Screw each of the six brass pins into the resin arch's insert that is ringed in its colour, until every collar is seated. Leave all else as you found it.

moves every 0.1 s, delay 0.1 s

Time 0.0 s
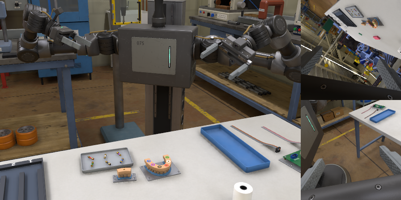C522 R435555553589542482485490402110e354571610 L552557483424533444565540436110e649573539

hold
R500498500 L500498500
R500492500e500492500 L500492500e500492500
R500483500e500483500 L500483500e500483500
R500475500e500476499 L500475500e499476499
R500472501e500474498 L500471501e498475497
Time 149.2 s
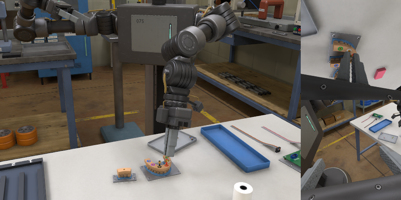C522 R435530553589542482485490402110e354546610 L513603424486591461519464409006e557525500

L501502499492556476500
L501502499492556476500
L501502499492556476500
L501502500492553477510
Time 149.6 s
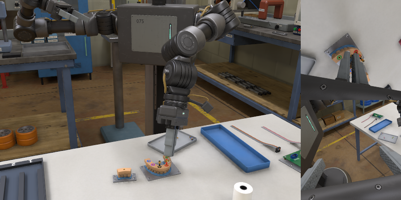C522 R435530553589542482485490402110e354546610 L513603424486591462450460423006e557523501

L501501500494537484506
L501501500497518492500
hold
hold
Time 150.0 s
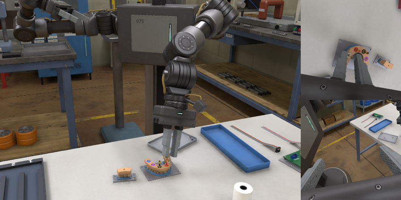C522 R435530553589542482485490402110e354546610 L513604424487591461412471463012e555520502

L499499500
hold
hold
hold
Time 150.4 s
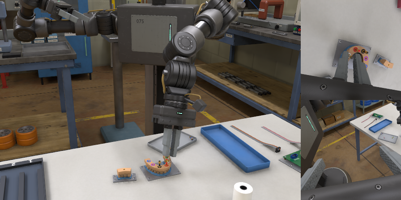C522 R435530553589542482484490402110e354546610 L513603424487591461412472463012e555520502

hold
L500500500503479509500
L500500500506458518500
L501500500508444524500
L501500500508443524500
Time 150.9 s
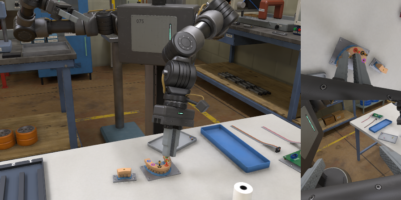C522 R435530553589542482484490402110e354546610 L513603424487591461434463434012e556522501

L500500500508443524500
L499500500508443524500
L500500500508443524500
L501500500508443525500
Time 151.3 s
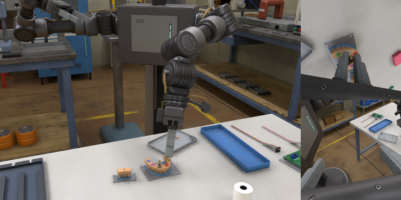C522 R435530553589542482484490402110e354546610 L513603424487591461501461408012e557527500

L501500500508443525500
L500500500508443524500
L500500500508443524500
L499500501508443524500
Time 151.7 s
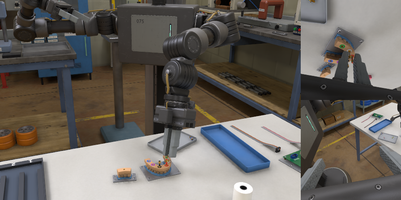C522 R435530553589542482485490402110e354546610 L513603424487591461574483435012e558532499

L500500500508443524500
L501500500508444524500
L501500500508443524500
L500500500508443524500
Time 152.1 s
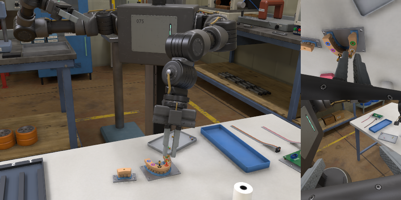C522 R435530553589542482485490402110e354546610 L513603424487591461597520514012e558537499

L499500500508443524500
L500500500508444524500
L500500500508443525500
L500500500508443525500
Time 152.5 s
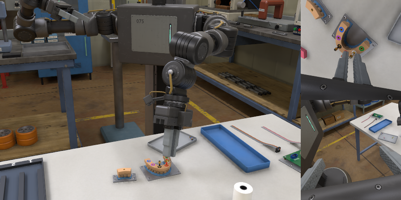C522 R435530553589542482485490402110e354546610 L513603424487591461559539571012e558540499

L500500500508443524500
L500500500509443524500
L500500501509443524500
L500500501508443524500
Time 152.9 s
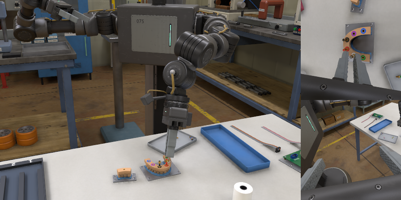C522 R435530553589542482484490402110e354546610 L513603424487591461480536591012e558543499

L500500500508443524500
L500500500508443524500
L500500500508443524500
L500500500508443524500
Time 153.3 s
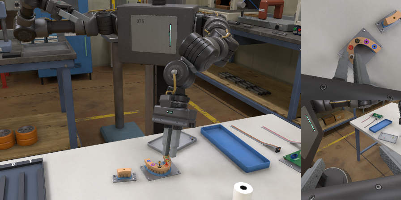C522 R435530553589542482484490402110e354546610 L513603424487591462410505543012e557547499

L501500500508443524500
L501501500508443524500
L500500500508443525500
L500499500508443525500
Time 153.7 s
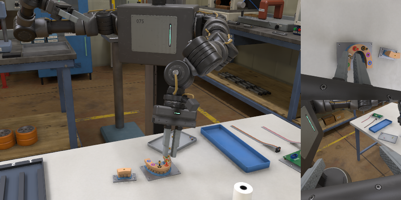C522 R435530553589542482485490402110e354546610 L513603424487591462409474468012e557550500

L500500500508443524500
L499500500507447522497e497518503
L499500500505466514500
L501500500e499514502
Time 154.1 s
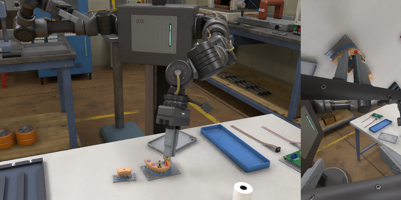C522 R435530553589542482485490402110e354546610 L512603424487591462464459416012e557556500

L501499500500498501497e500507501
L500500500499500500497
hold
hold
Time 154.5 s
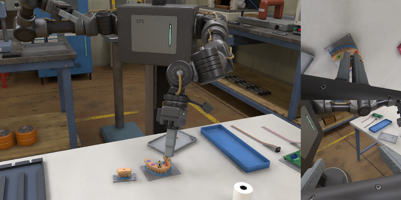C522 R435530553589542482485490402110e354546610 L513603424487591462470459414006e557557501

L500500500500501500506
hold
hold
hold
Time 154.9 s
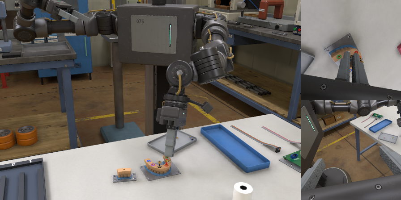C522 R435530553589542482485490402110e354546610 L513603424487591462469460414006e557557501

L500500500496521491500
L500500500493542482500
L500500500492555477500
L500500500492556476500
